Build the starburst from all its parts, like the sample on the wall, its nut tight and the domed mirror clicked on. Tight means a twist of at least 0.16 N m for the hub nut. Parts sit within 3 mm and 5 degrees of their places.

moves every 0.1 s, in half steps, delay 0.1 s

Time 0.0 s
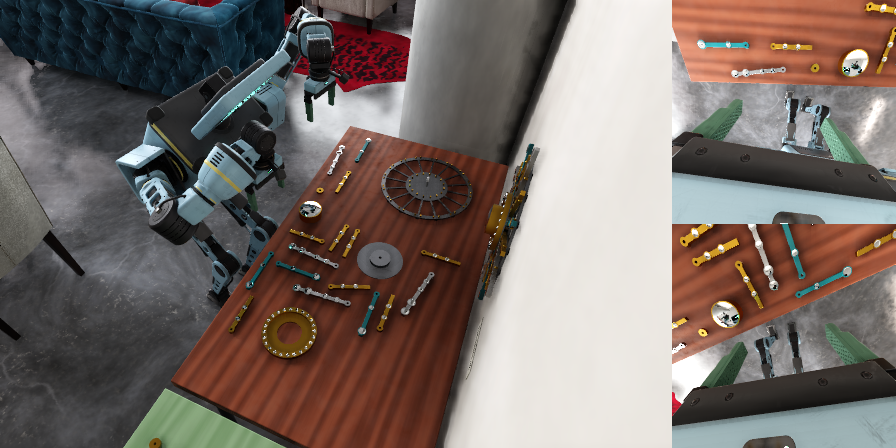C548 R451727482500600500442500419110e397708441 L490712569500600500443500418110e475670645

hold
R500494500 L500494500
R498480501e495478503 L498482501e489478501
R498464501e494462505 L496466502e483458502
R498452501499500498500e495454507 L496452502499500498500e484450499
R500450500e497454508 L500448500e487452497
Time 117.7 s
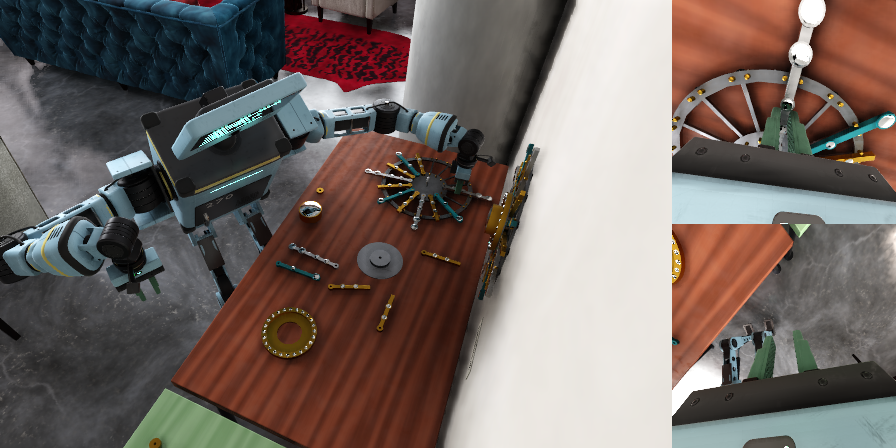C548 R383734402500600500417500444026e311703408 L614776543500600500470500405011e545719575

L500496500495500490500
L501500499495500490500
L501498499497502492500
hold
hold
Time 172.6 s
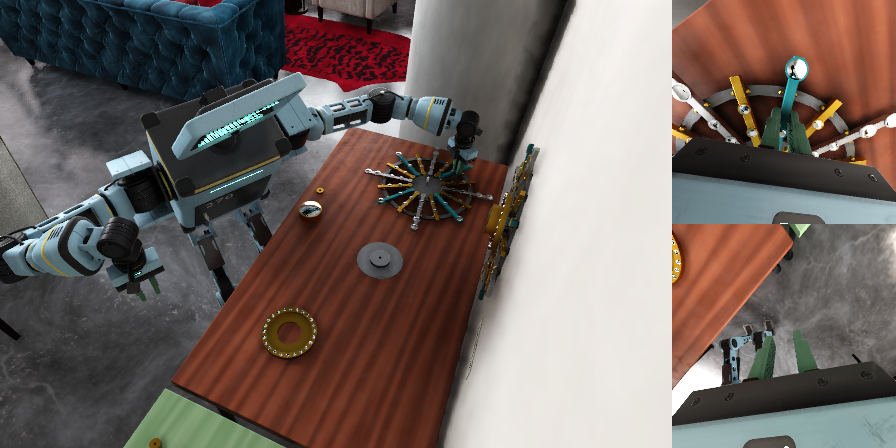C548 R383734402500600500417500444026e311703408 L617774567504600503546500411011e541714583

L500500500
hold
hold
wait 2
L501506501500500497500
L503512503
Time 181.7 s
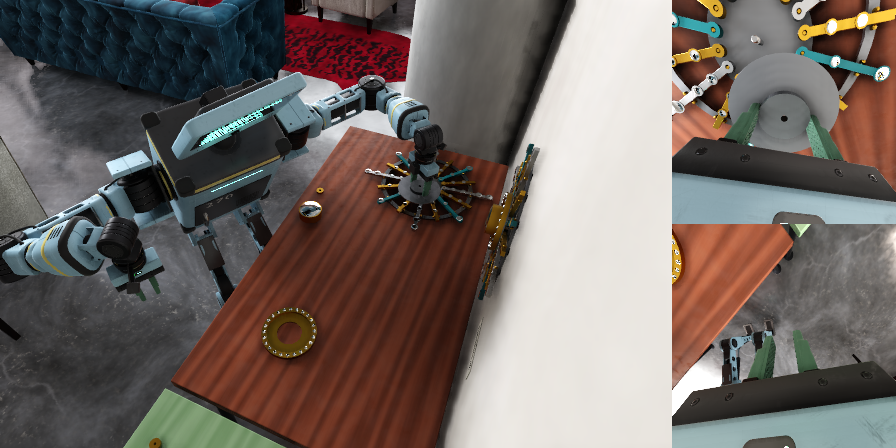C548 R383734402500600500417500444026e311703409 L577763533500600500545500411065e534708595

L547502582
L540502572
L527506550
L515510525
L506508508
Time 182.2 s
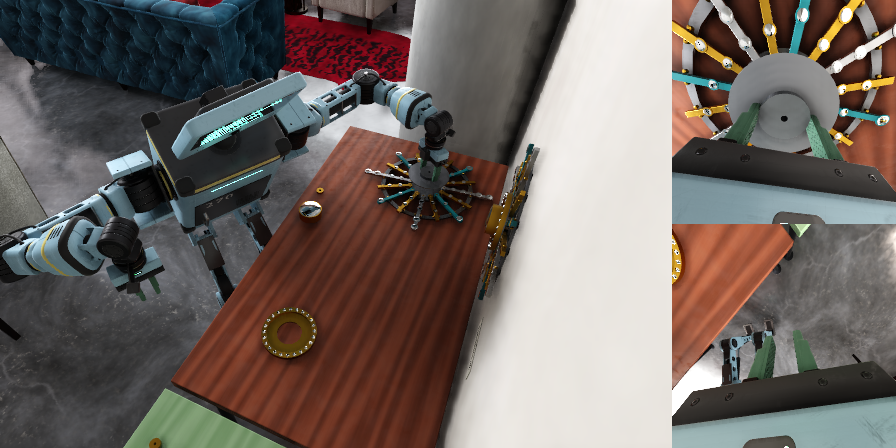C548 R383734402500600500417500444026e311703409 L587764551500600500545500411065e529705601

hold
L500498500
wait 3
L496504499
L493508499499502501500
L496510499
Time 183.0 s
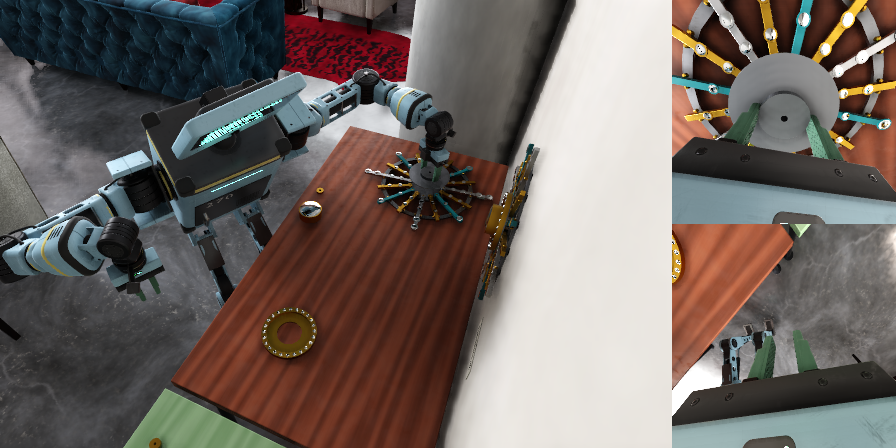C548 R383734402500600500417500444026e311703409 L587765552501600501545500411065e529705601

L500510500
L500508500
L500506500
hold
L500500500
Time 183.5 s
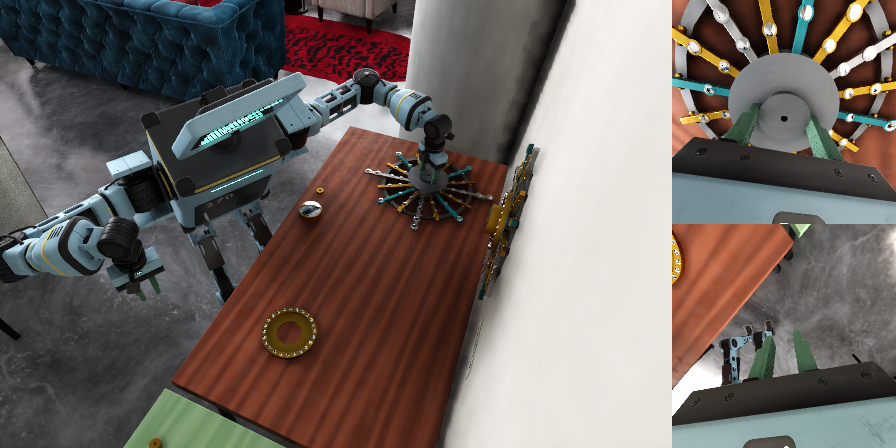C548 R383734402500600500417500444026e311703409 L587768552500600500544500410065e529705601

hold
hold
L500504500
L500512500
L500522500
L500528500
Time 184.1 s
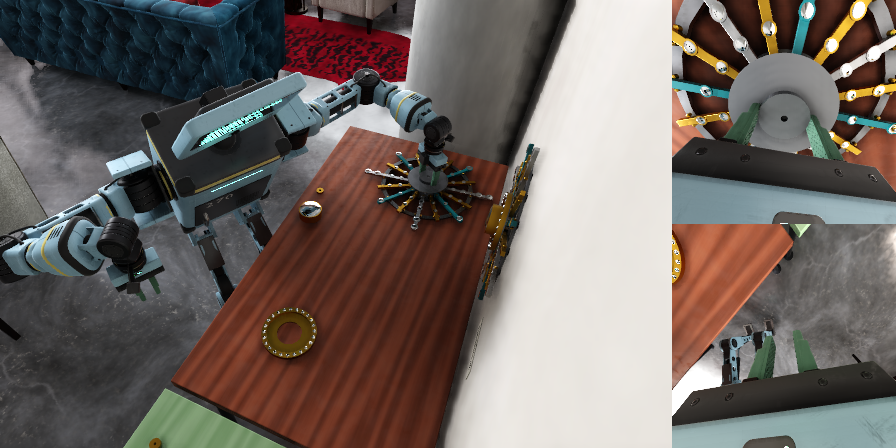C548 R383734402500600500417500444026e311703409 L587770552500600500545500410065e529705600

L500524500
L500514500
L500506500
L500502500500500500521
hold
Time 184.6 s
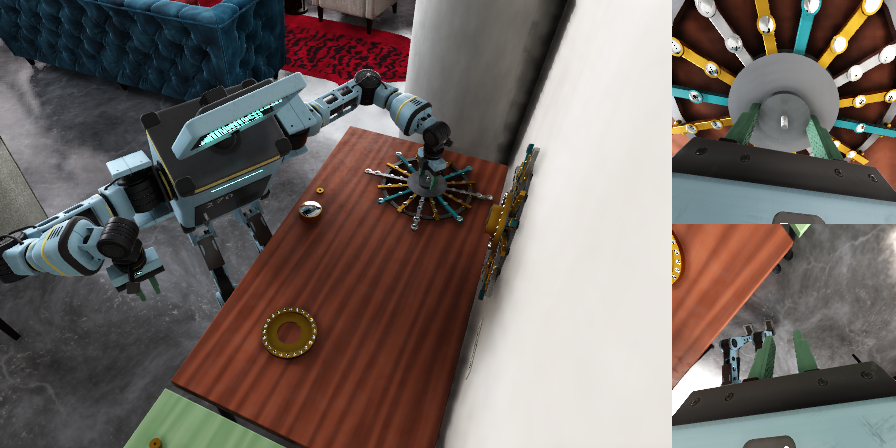C548 R383734402500600500417500444026e311703409 L587775552500600500545500410065e530706600

hold
hold
hold
hold
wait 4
L500488500
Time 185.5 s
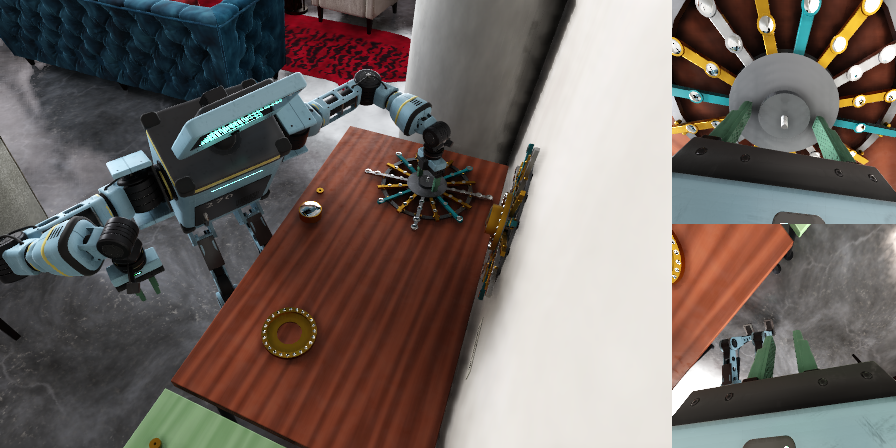C548 R383734402500600500417500444026e311703409 L587775552500600500545500410086e530706600

L499470499500500500460e496504504
L490446491500500500460e495502506
L478432477500502500460e497498503
L456448454500504500460e501498499
L438476432501504501472e508502491
